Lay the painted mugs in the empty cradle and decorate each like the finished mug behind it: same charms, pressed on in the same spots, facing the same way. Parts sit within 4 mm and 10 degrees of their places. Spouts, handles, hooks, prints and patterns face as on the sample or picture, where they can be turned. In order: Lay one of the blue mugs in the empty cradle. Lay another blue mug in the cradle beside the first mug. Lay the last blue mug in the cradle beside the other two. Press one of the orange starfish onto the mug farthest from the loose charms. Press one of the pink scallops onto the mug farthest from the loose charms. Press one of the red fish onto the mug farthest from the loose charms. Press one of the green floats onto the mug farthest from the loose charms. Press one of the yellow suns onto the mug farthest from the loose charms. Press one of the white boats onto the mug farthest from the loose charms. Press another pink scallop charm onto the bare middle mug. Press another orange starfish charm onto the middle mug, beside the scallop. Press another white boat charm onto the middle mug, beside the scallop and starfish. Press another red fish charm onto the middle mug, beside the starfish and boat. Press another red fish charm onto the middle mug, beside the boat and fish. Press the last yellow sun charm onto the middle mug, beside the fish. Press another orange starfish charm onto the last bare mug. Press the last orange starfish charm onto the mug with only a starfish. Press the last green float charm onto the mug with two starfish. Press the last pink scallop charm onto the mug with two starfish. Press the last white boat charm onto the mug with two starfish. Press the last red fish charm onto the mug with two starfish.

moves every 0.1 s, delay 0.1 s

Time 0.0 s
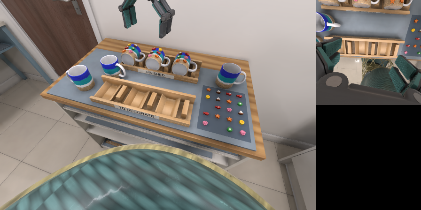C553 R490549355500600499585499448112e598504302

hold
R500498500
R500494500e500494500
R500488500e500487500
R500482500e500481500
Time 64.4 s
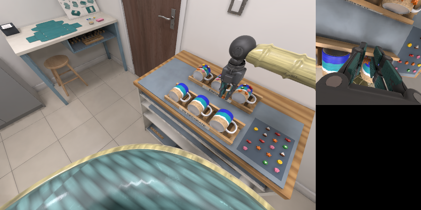C553 R578627363512598487570482431019e654566282

R449499520497500496500
R449499520497500497500
R449501520496500497500e454479542
R449500520497500496500e451477540
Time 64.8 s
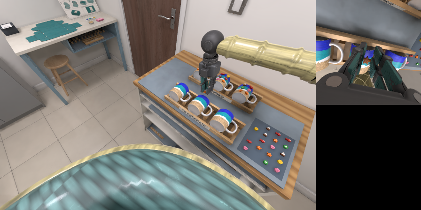C553 R559627370517597482569475432019e641561297

R448498520497500496500
R449500520497499497500e450494535
R451500520497500497500e446484531
R450500519497500497500e443484529
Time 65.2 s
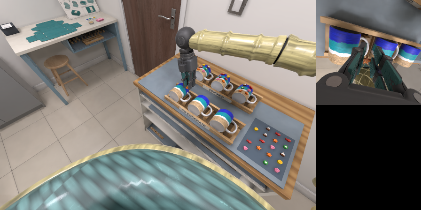C553 R534627380523594476567466434019e612553317

R457503515498500497500
R471510509498500498500
R486513504499500499500
R497511499
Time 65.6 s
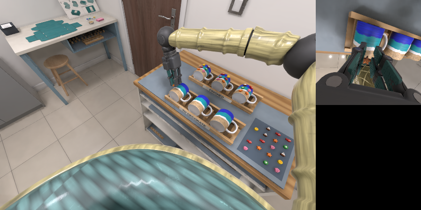C553 R521631384527592472565461435019e597553325

R501506498
hold
hold
R500500500
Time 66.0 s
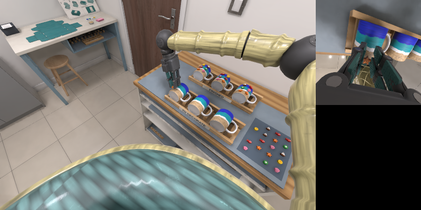C553 R521632384527592473565462435019e598554325

hold
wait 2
R500502499
R501505499
R502507499
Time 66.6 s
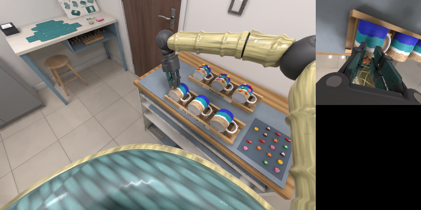C553 R521633384527592473565462435019e598554325

R502507498
R501506498
R500504498
R500502499
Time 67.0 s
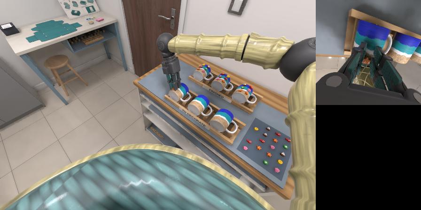C553 R522636383527592473565462435019e599555325

hold
hold
R500501499500500500510
R500501499500500500505
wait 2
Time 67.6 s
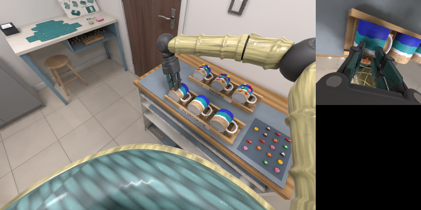C553 R522636383527592473565462435026e599555325

hold
hold
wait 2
R498494502
R497490503
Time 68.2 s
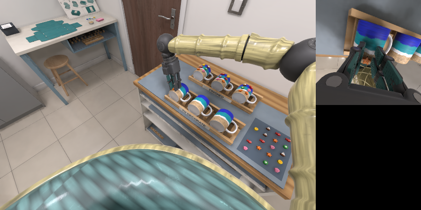C553 R522635383527592473565462435024e598555325

R497491502
R499495501500500500476
R500498501
hold
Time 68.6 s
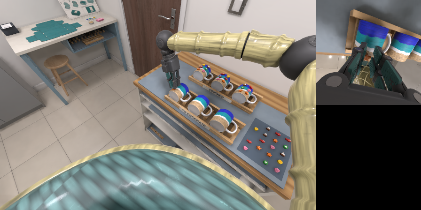C553 R521633384527592473565462435000e598554325

R500503499
R502506498
R503507498
R502506498
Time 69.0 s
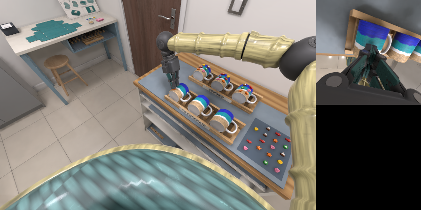C553 R522634384527592473565462435000e598555325

hold
hold
R499497501
R498489502500500500526
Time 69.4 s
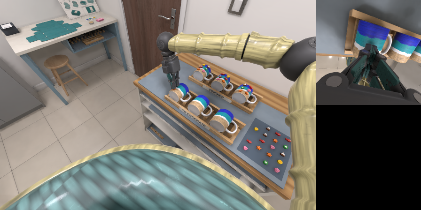C553 R522634384527592473565462435000e598555325

R502480497501500501500
R510477490502500502500
R523485477503500503500
R533495467503500503500
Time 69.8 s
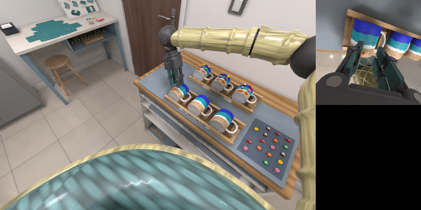C553 R526627379524594476566465434032e606549320

R538500463504500504500
R539500462504500504500
R539500461503500504500e553501461
R539500462503500504500e550503459
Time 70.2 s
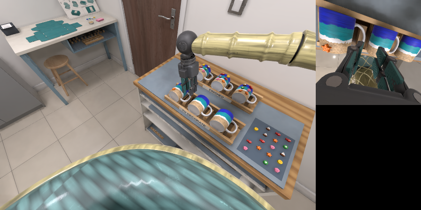C553 R543627363519596482568474432032e629548305

R539500462503500504500e548503456
R539500461503500504500e546503453
R539500461503500504500
R538501462503500504500
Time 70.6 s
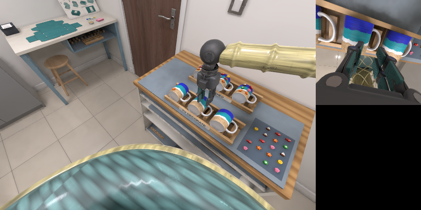C553 R560627347513598487570482431032e649549284

R538501462503500504500
R538500462503500504500e537510441
R539500462503500504500
R539501463503500504500
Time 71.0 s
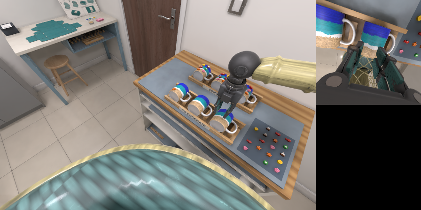C553 R576627331507600493571490430032e665552259

R538502463503500503500
R537504463503500503500e523514431
R536512464503500503500e519519432
R534523467502500502500e515522438
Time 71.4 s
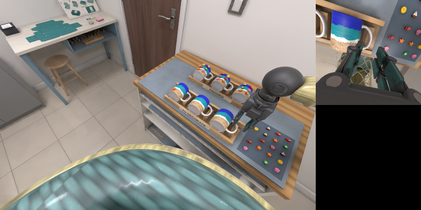C553 R593629315501600499571498430032e675558229

R528534473501500501500e509522453
R521541479501500501500e506525463
R515540485
R510536489
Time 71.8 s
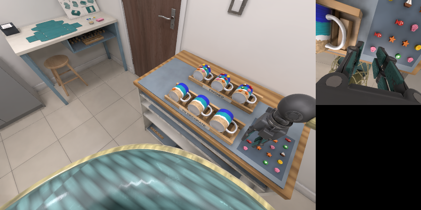C553 R603645305499600500571501430032e678568212

R505526495
R501516499
R500507500
hold
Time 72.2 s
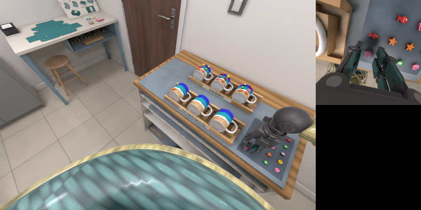C553 R604654303500600500571500430032e678571211

hold
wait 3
R499499501
hold
hold
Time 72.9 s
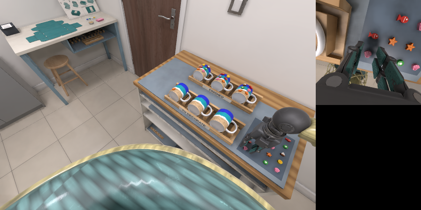C553 R604653304500600500571500430032e678571211

hold
R501501501
R502504503500501500500
R503509503
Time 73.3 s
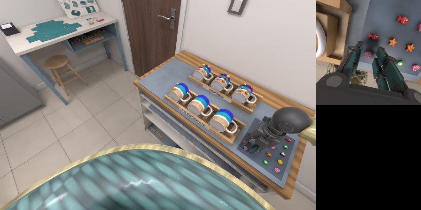C553 R605654304500600500571500430032e678571211

R503512503
R502511502
R500508500
hold
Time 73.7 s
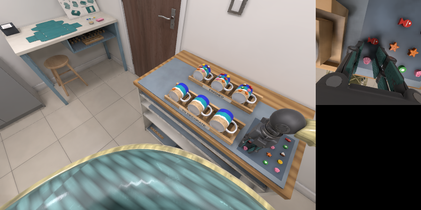C553 R606658305500600500571500429032e678573212

hold
R500504500500500500468
hold
hold
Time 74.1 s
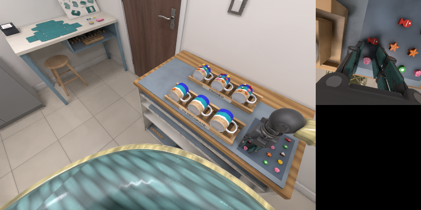C553 R606658305500600499571499429019e678572213

R499504500
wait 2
R499500500
R499493500
R497481502e500497498
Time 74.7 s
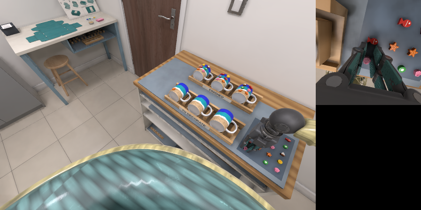C553 R606658305500600499571500429019e678572213

R495469504
R491462507
R488456512500500500500
R482456517501500501500
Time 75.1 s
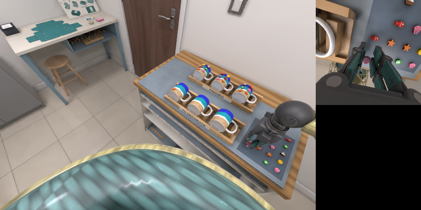C553 R603644307500600500571500429019e678566215

R476460523502500502500
R470469528503500503500e494486535
R465479533504500504500e493491540
R462490536505500506500e491498543
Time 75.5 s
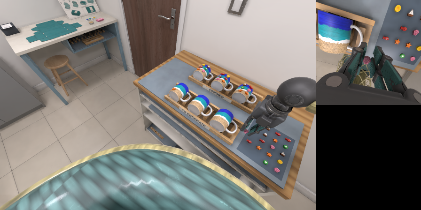C553 R592628318497600504571505429019e675559229

R461497537505500506500e490501544
R461500538506500506500
R460501538506500506500
R460502537507500506500
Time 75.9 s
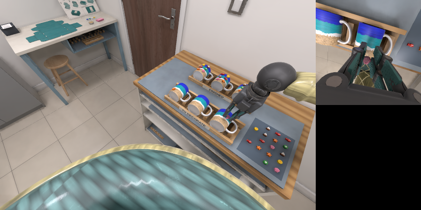C553 R575627334489599510570515430019e670558249

R461502537507499506500e486509539
R461501538507500506500e485509538
R461501537506500506500e483509538
R461501537506500506500e482510537
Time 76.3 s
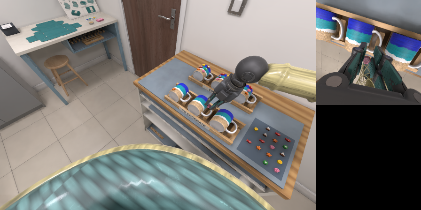C553 R558627349481596519568527432019e663561266

R461501538507500506500e481510536
R461501537507500506500e479509535
R462501536506500506500e478510534
R468505531505500505500e483512527
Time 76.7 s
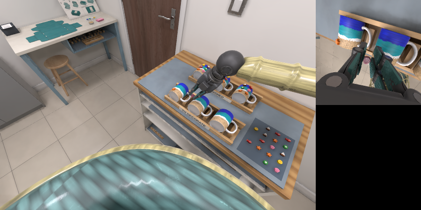C553 R541627365473593526566538435019e654564282

R476510524504500503500e485512522
R485513515503500502500
R493512508
R498508503
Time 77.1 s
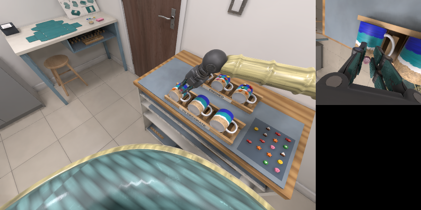C553 R532631374469590530564543436019e649569288

R499503501
hold
hold
hold
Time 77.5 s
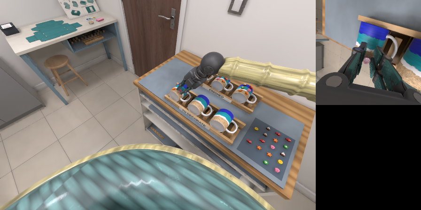C553 R532632375469590531564544437019e649569289

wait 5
R500500499
hold
hold
R500500500
hold
R500501500
R499502502
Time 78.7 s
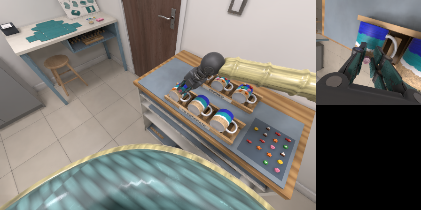C553 R532633374469590531564544437019e649569289

R498504503
R498506504
R498507504
R498506503
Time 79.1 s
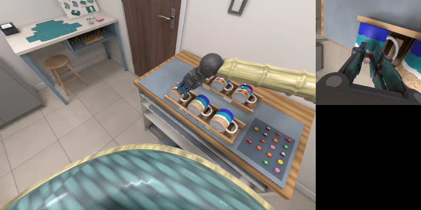C553 R531635376469590530564544437019e648570290

R498505501500499500500
hold
R499501500
hold
hold
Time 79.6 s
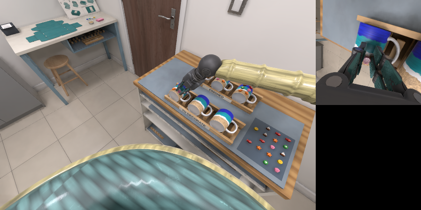C553 R531636376469590530564544437019e648571290

R500500500
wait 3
R499500500500500500510
R499500500500500500505
hold
hold
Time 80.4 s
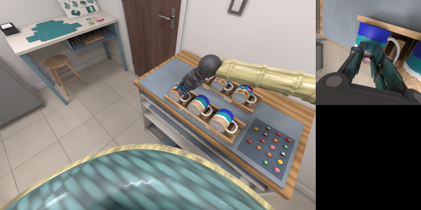C553 R531636376469590530564544437024e648571290

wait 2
R501495499
R503491497
R502491497
R501496498500500499476
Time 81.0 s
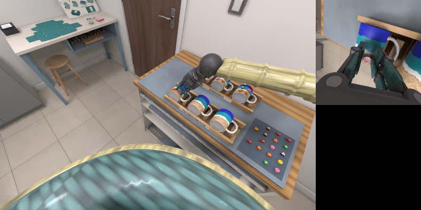C553 R531634376469590530564544437024e649569289

R499498501498500497500
R498499502496500496500
R497502502497500497500
R498507502
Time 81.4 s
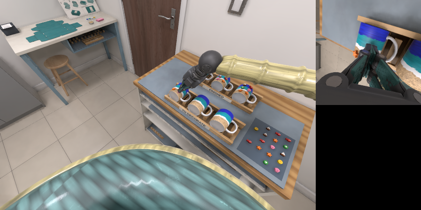C553 R531633376472592527566539436000e646567292

R498508502
R498506502
hold
R499506501
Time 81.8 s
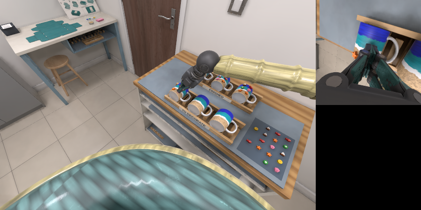C553 R531635377472592527566539436000e646567293

hold
hold
R501498499
R504489496
R512480489
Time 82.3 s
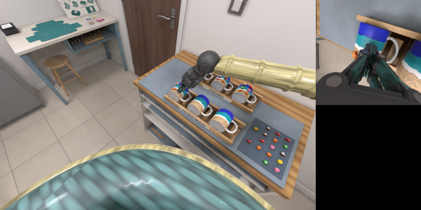C553 R531634376472592527566539436000e647566291

R522477481498500499534e517490478
R533485473497500497500
R541496467495500495500
R544500464494500495500
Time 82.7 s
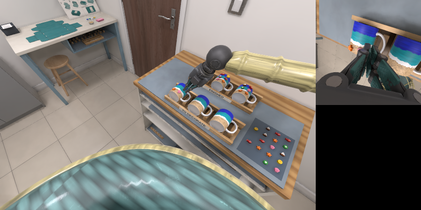C553 R542627367475594525567535435024e655562280

R545500464494500495500e524496460
R546500464494500494500e523498459
R546501464494500494500
R545500464494500494500
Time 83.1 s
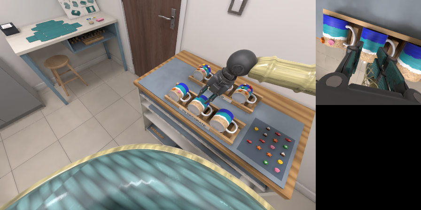C553 R562627352483597517569525432034e665559262

R544500464494500494500
R545501464494500494500e516497456
R545501464494500495500e514501456
R545501464494500495500e513502455
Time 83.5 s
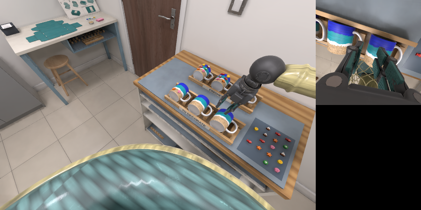C553 R581626336490599510571514431034e672558242

R545503464494500494500
R543511466495500495500
R541520468496500495500
R535532472496500496500
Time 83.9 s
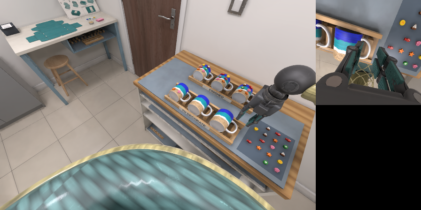C553 R600630322497600503571504430034e677560223

R528541478e505520472
R520543485e504523479
R514539489e502519487
R507528494e501511495
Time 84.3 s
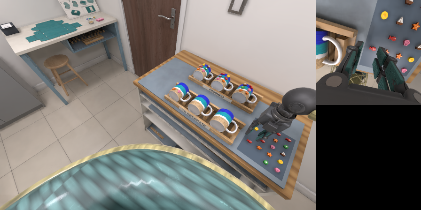C553 R611646313499600500571501430034e678568213

R502517498e500508500
R500508500
hold
hold
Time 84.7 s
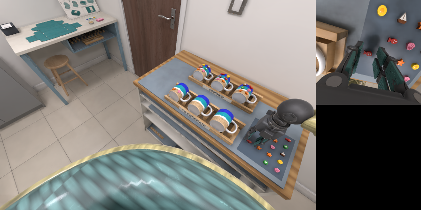C553 R612653312499600500571500430034e678571213

hold
hold
hold
R502503503
R505508505
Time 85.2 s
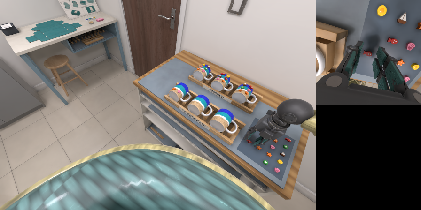C553 R612653312500600500571501430034e678571213

R504511504
R501512502
R499507500500499499500
R499502500
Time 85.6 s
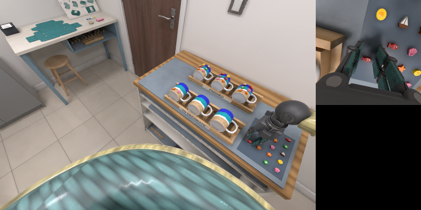C553 R614658313500600500571500430034e678572215

R499501500500500500466
hold
hold
R500501500
